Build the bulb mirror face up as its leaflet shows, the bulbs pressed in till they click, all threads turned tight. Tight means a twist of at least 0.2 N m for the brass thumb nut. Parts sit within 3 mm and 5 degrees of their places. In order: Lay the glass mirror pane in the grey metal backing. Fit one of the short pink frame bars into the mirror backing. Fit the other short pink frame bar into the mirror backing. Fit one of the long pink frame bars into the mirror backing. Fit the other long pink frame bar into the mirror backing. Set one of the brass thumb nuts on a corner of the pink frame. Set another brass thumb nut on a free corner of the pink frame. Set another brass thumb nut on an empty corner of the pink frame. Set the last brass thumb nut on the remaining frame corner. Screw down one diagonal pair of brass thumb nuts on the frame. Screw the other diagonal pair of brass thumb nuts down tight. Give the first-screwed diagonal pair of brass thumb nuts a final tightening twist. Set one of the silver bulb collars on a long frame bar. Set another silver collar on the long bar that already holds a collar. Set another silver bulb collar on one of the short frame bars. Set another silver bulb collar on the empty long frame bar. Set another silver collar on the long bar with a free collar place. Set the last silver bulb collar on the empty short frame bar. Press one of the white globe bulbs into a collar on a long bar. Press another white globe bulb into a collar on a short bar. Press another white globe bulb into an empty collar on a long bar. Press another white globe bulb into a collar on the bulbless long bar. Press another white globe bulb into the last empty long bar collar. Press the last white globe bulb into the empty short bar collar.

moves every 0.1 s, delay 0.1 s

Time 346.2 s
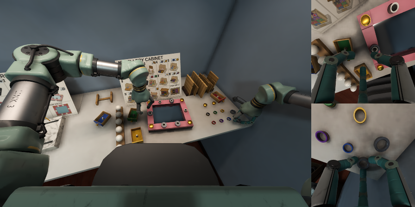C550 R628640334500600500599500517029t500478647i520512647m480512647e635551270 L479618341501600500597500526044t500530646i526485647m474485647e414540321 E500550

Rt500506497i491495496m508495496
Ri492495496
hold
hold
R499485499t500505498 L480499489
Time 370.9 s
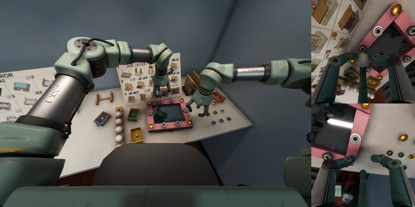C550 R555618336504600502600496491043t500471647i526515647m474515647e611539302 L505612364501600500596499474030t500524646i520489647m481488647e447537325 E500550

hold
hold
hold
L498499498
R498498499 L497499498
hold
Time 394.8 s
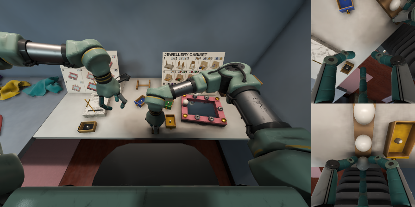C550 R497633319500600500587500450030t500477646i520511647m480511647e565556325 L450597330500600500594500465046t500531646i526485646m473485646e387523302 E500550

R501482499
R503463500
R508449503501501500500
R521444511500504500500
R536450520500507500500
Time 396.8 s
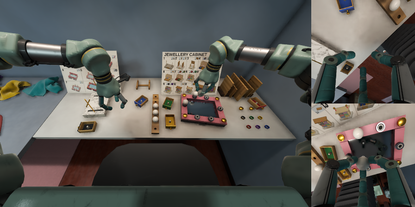C550 R567605361499600500560500420030t500477646i520511646m480511647e608537304 L450597330500600500594500465046t500531646i526485646m473485646e387523302 E500550

R555513533500509500500
R539521523501507499500
R521523512i497497499m505497498
R507517503
hold
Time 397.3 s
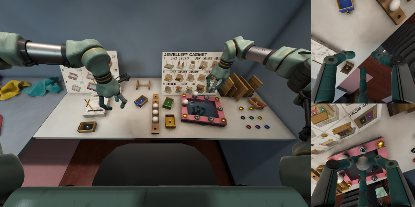C550 R587610373499600499550500414030t500477646i520511647m480511647e607541306 L450597330500600500594500465046t500531646i526485646m473485646e387523301 E500550

hold
hold
R499499499
hold
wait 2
R498498498
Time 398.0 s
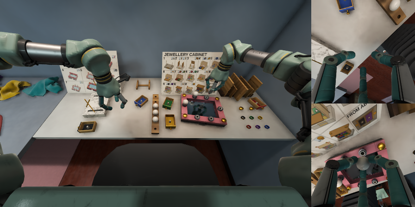C550 R587613374500600500550500413030t500477646i521511647m480511647e607542306 L450597330500600500594500465046t500531646i526485646m473485646e387523302 E500550

hold
hold
hold
hold
R499511499
R499523498
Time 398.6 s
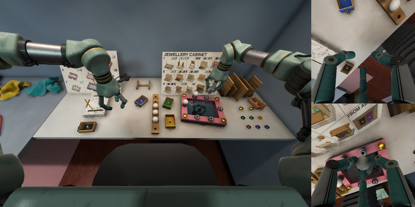C550 R587613373500600500550500413030t500477646i521511647m480511647e607542306 L450597330500600500594500465046t500531646i526485646m473485646e387523302 E500550

R498529498
R499525498
R499515499
hold
hold
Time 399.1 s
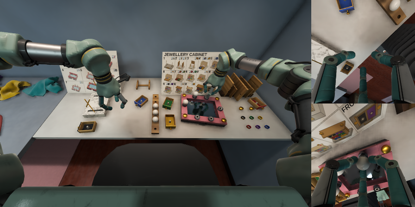C550 R586622373500600500550500413030t500477646i521511647m480511647e607548307 L450597330500600500594500465046t500531646i526485646m473485646e387523301 E500550

hold
Ri495498498m503497498
hold
R500501498t500509497i489494495m510494495
R500506498t500516493i481489490m519489490
R500511498t500522489i474485484m526485484
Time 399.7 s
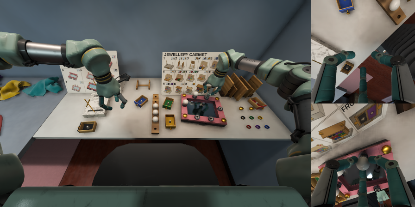C550 R586622373500600500550500413030t500477646i520511646m480511646e607548307 L450597330500600500594500465046t500531646i526485646m473485646e387523302 E500550

R499514498
R499512499
R500511498499499500500t500520491i475484485
R500506498
R500498498i474485484m525486485
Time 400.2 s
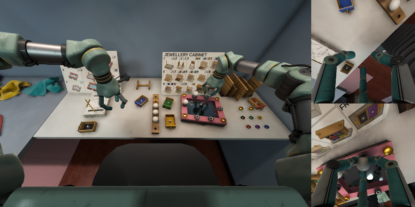C550 R587625374500600501550501414027t500479645i519511646m482510645e607550308 L450597331500600500594500465046t500531646i526485646m473485646e387523303 E500550

R500495498
R500495498
hold
hold
R499496498
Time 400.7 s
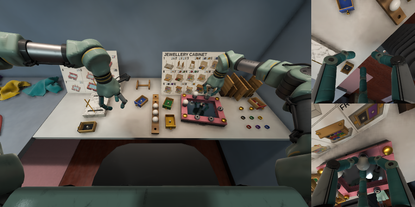C550 R586624373500600500551500414027t500478646i519511646m481510646e606549307 L450597330500600500594500465046t500531646i526485646m473485646e387523301 E500550

hold
Rt500511496i486492494m513493494
Rt500499500i499500500m501500500
Rt500498500i501501500m499501500
Rt500497499i502501499m498501499
Rt500497499i503501499m497502499
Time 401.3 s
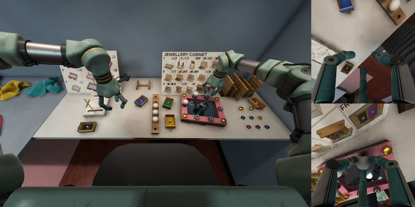C550 R586624373500600500551500414031t500476646i520513647m480511646e606549307 L450597330500600500594500465046t500531646i526485646m473485646e387523301 E500550

Rt500495500i505503500m494503500
Rt500495501i505503500m495503501
Rm496503501
hold
Rt500499500
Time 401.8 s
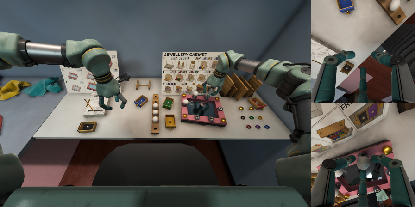C550 R586624373500600500551500414044t500470646i526516646m474515646e606549307 L450597330500600500594500465046t500531646i526485646m473485646e387523302 E500550

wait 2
R500485499 L480499499
R497472497 L464499499
R483465491500498500500 L463499498
R465468482500495500500 L476499497
R449478475500493500500t500504499i496497499m505497499
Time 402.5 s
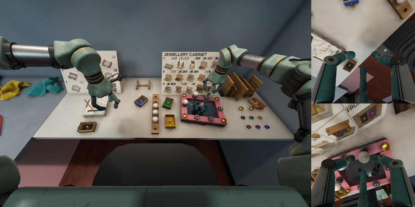C550 R584616372500600500551500414045t500469646i526516646m474515646e607545306 L441597330500600500594500465046t500531646i526485646m473485646e381524297 E500550

R442487471500492500500t500499500i501500500m500500501
R439494470500492500500t500504499i495497499m505497498 L500499500
R437497468500491500500t500499501i501500501m498501501
R436498468500491501500m498501500
R435498468500491501500
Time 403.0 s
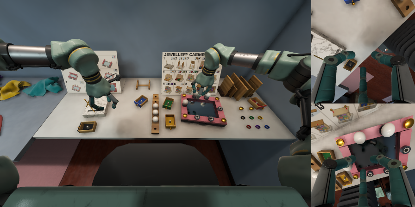C550 R561612361500600500561500421040t500471646i524514646m476514646e605541307 L440597330500600500594500465046t500531646i526485646m473485646e379524295 E500550

R436498468499491501500
R436499468499491500500
R437499468500491500500
R437499468500492500500
R437498468500492501500
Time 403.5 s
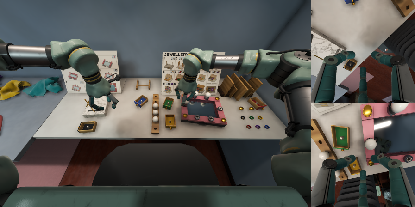C550 R535612349500600500570500429043t500470647i525514647m474515646e596540313 L440597330500600500594500465046t500531646i526485646m473485646e380524295 E500550

R437498469500491501500
R437500469500491500500
R437503469500491500500
R440510470500491500500
R446518472500492501500
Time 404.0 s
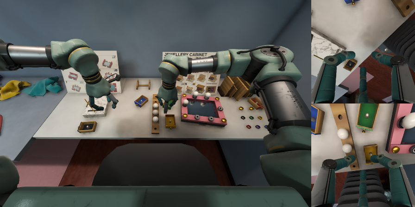C550 R510613338500600500578500438043t500470647i525514647m474515646e579541321 L440597330500600500594500465046t500531646i526485646m473485646e380524295 E500550

R463524480500494501500
R480525489
R494519496
hold
hold
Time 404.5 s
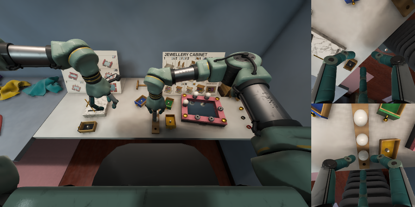C550 R498621332500600500582500443043t500470647i525514647m474515646e566547324 L440597330500600500594500465046t500531646i526485646m473485646e380524295 E500550

R501499499500500500500
hold
hold
R502512498
R502525498
R502532497
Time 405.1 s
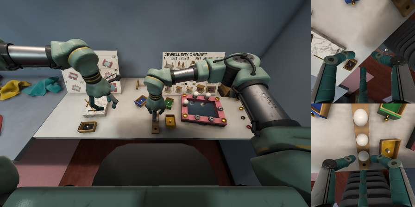C550 R498623332500600500582500443043t500470647i525514647m474515646e566550325 L440597330500600500594500465046t500531646i526485646m473485646e380524295 E500550

R501528498
R501517498500500500500
hold
R501502499
hold
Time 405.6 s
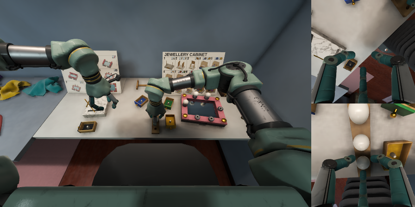C550 R498632331500600500582500443043t500470647i525514647m474515646e565555324 L440597330500600500594500465046t500531646i526485646m473485646e380524295 E500550

Rt500505500i496498500m503498500
Rt500506500m504498500
Rt500506500i496498500m504498500
Rt500506500i496498500m504498500
Rt500506500i496498500m504498500
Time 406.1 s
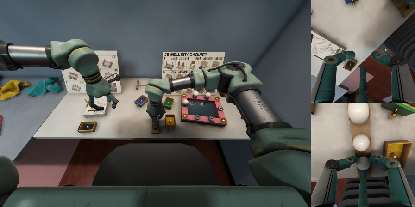C550 R498633331500600500582500443035t500476647i522513647m477513646e565555325 L440597330500600500594500465046t500531646i526485646m473485646e380524295 E500550

Rt500500499i500499500m504498500
Rt500503499i498498499m501499500
Rt500505498i495496498m503498499
Rm503498498
hold
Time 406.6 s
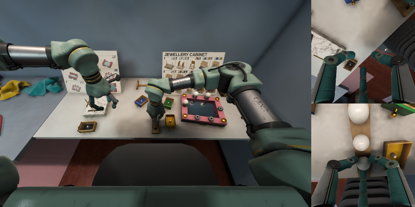C550 R498632331500600500582500443031t500478647i521512647m479512647e565555325 L440597330500600500594500465046t500531646i526485646m473485646e380524295 E500550

Ri495497498
hold
hold
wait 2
R503499499
hold
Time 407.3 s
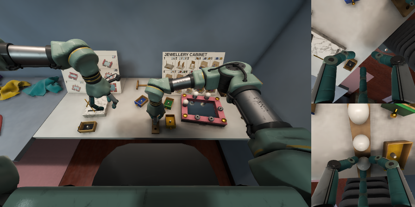C550 R498632331500600500582500443030t500478647i520512647m479512646e565555325 L440597330500600500594500465046t500531646i526485646m473485646e380524295 E500550

hold
hold
hold
R501492499
R502482499
R504463499
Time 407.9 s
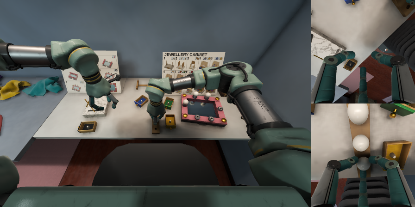C550 R498632331500600500582500443030t500478647i520512647m479512646e566555324 L440597330500600500594500465046t500531646i526485646m473485646e380524295 E500550

R509448499
R525443498
R542448498
R560462498
R569474499
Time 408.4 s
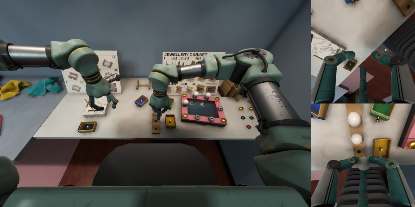C550 R507613331500600500582500443030t500478647i520512647m479512646e578540321 L440597330500600500594500465046t500531646i526485646m473485646e380524295 E500550

R575484499
R576489499
R576490498
R576491498
R576491498
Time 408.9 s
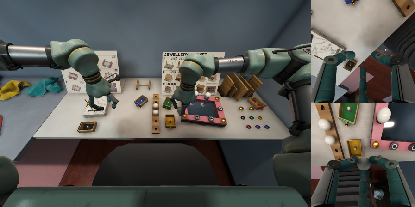C550 R533608331500600500582500443030t500478647i520512647m479512646e599537311 L440597330500600500594500465046t500531646i526485646m473485646e380524295 E500550

R576491498
R576492498
R575495498
R573503498
R567512498
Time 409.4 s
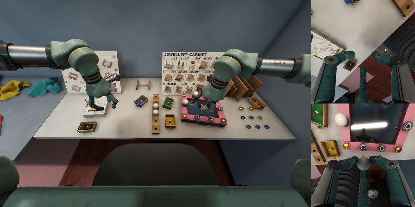C550 R566605331499600500582500443030t500478647i520512647m479512646e624536288 L440597331500600500594500465046t500531646i526485646m473485646e380524296 E500550

R547520499
R526523499
R508517500
R501509499
hold
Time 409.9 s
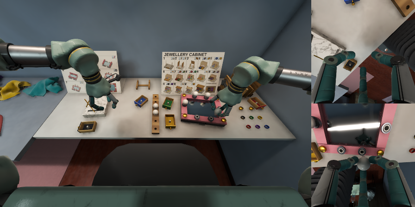C550 R581612331500600500582500443030t500478647i520512647m479512646e629540281 L440597331500600500594500465046t500531646i526485646m473485646e379524296 E500550

hold
hold
hold
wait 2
R498498500i496495498
hold
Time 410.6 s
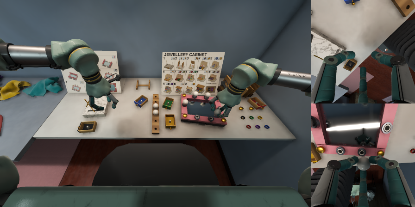C550 R581613331500600500582500443030t500478647i520512647m479512646e629541281 L440597331500600500594500465046t500531646i526485646m473485646e380524296 E500550

hold
hold
hold
R497512499
R495524499
R495529499
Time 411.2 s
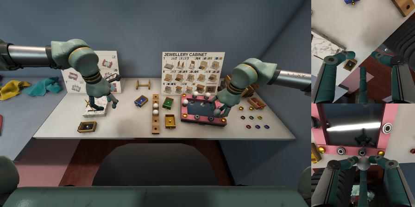C550 R580613331500600500582500443030t500478647i521512647m479512646e629541281 L440597331500600500594500465046t500531646i526485646m473485646e380524296 E500550

R497525499
R499515499
hold
Ri495497498m503497499
hold
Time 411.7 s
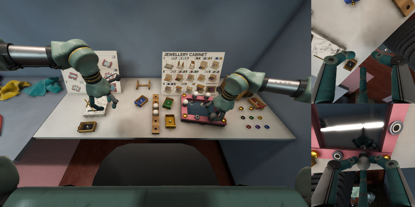C550 R579622331500600500582500443030t500478647i521512647m480512646e628545283 L440597331500600500594500465046t500531646i526485646m473485646e380524296 E500550

hold
R500504499t500509497i489493495m510494496
R500509499t500516493i480487489m519489490
R500513499t500522489i473483483m525485485e496503506
R499514499m525485485
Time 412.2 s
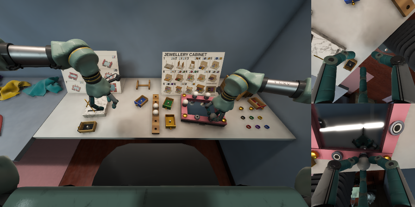C550 R579624331500600500582500443028t500479647i519512646m481511646e628546284 L440597331500600500594500465046t500531646i526485646m473485646e380524296 E500550

hold
R500510499t500522489i474484484
R500502498t500521489m524485486
R500496498
R500495498500500500500
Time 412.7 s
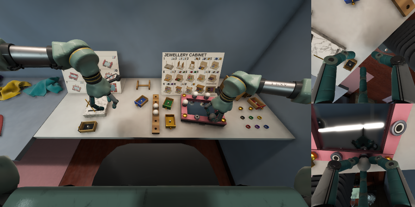C550 R579625332500600500582500443027t500480646i519512646m481512645e628546285 L440598331500600500594500465046t500531646i526485646m473485646e380525297 E500550

hold
hold
Rt500516493i481488490m518489491
Rm518489490
Rt500519491i478486487m521488488
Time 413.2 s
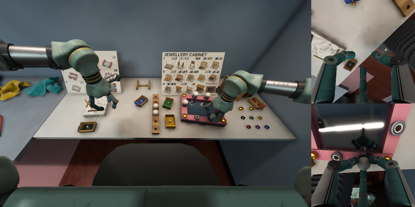C550 R579624331500600500582500443027t500480646i519512646m481511646e628545283 L440598330500600500594500465046t500531646i526485646m473485646e379524296 E500550

Rt500510496i488493495m511494495
Rt500500499i499500500m501500500
Rt500499500i501501500m499501500
Rt500498500i502501500m498501500
R500498499t500497500i502502500m497502500
Rt500491499i506503499m494503500
Rt500492500
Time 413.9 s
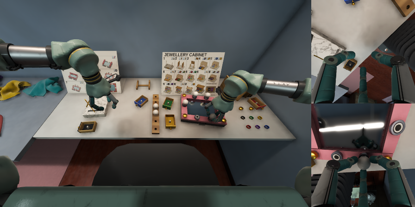C550 R579624331500600500582500443034t500477647i522514647m479513646e628545283 L440598331500600500594500465046t500531646i526485646m473485646e380524296 E500550

Rt500495500i503501500
hold
hold
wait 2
R499483499
R495470500i500499500m499500500
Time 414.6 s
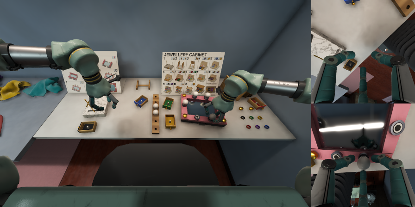C550 R579623331500600500582500443046t500469647i526516647m474516646e628545283 L440598331500600500594500465046t500531646i526485646m473485646e380524296 E500550

R477464503t500504499i495497498m504498499
R456470506t500501500i500499500m501499501
R437481509t500503499i496497499m504498499
R428490511t500499501i502501501m499500501
R424495511
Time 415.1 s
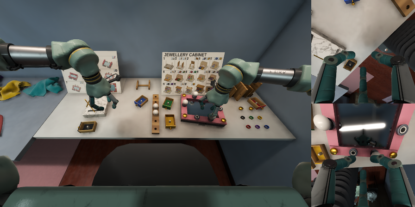C550 R563613334500600500582500443040t500472646i524513646m476514646e619540294 L440598331500600500594500465046t500531646i526485646m473485646e380524296 E500550

R424498511
R424498510500500500500t500499500
R424499510
R425499510
R425499511
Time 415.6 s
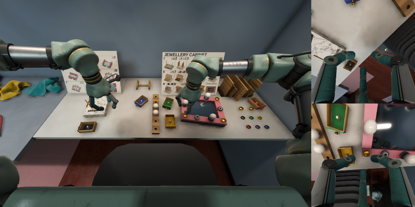C550 R536613338501600500582499443043t500470647i526515647m475514647e602540310 L440598330500600500594500465046t500531646i526485646m473485646e380524296 E500550

R425501511
R425503511
R429511510
R435519509
R455524506
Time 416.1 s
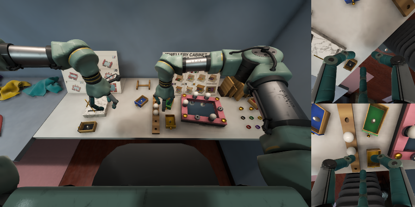C550 R506615343501600499582499443044t500470647i526515647m475514647e575542322 L440598330500600500594500465046t500531646i526485646m473485646e380524295 E500550

R476525503
R493518500
hold
hold
hold
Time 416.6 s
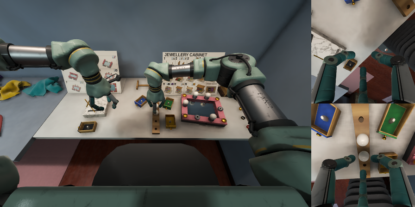C550 R497623345501600500582499443044t500470647i526515647m475514647e563548325 L440598330500600500594500465046t500531646i526485646m473485646e380524295 E500550

R501499499
hold
hold
hold
R503499499
hold
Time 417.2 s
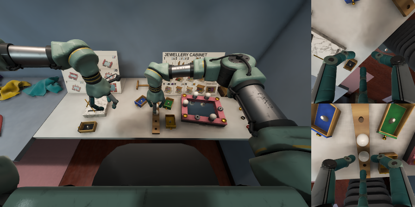C550 R498623345501600500582499443044t500470647i526515647m475514647e563548325 L440598330500600500594500465046t500531646i526485646m473485646e380524295 E500550

hold
hold
hold
R502511498
R502523498
R503529497
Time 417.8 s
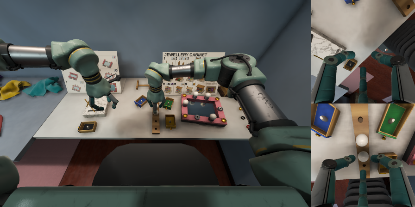C550 R498623345501600500582500443044t500470647i526515647m475514647e564549325 L440598330500600500594500465046t500531646i526485646m473485646e380524295 E500550

R502526498500500501500
R501516499
R501508499
hold
hold
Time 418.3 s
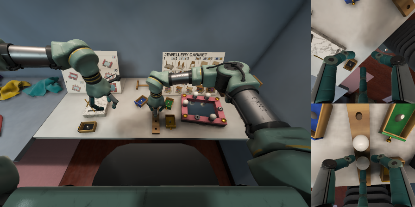C550 R498633344500600500582500443044t500470647i526515647m475514647e564555325 L440598330500600500594500465046t500531646i526485646m473485646e380524295 E500550

hold
Rt500505500i496498500m505497500
hold
Rt500505500i496497500m505497500
Rt500505500i496497500m505497500
Rt500505500i496497500m505497500
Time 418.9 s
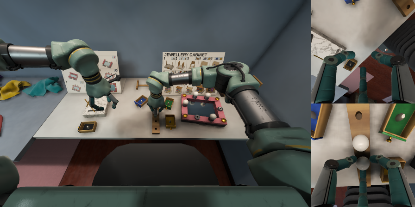C550 R498633344500600500582500443034t500475647i522513647m479512647e564555325 L440598330500600500594500465046t500531646i526485646m473485646e380524295 E500550

Rt500501500i495498500m501500500
Rt500503498i496498498m504498497
Rt500504498i495498498m506497497
hold
Rm505497498
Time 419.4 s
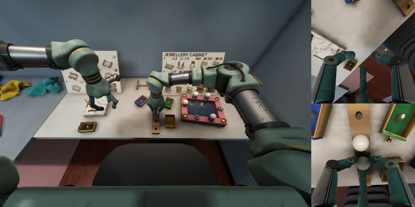C550 R498633344500600500582500443030t500476647i520512647m481511647e564555325 L440598330500600500594500465046t500531646i526485646m473485646e380524295 E500550

Ri496497498
hold
hold
R501492499
R501483499
R502466499
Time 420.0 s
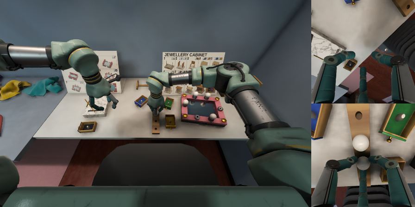C550 R498633344500600500582500443030t500477647i521511647m481511647e564555325 L440598330500600500594500465046t500531646i526485646m473485646e380524295 E500550

R506453498
R519446496500497500500
R534448493500494500500
R550458491500491500500
R560469489500490500500
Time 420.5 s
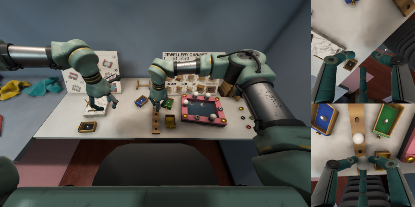C550 R505615343500600500584500446030t500477647i521511647m481511647e574541322 L440598330500600500594500465046t500531646i526485646m473485646e380524295 E500550

R566480488500489500500
R568486488499489500500
R569489487499489500500
R569489487499490499500
R569491487500490499500
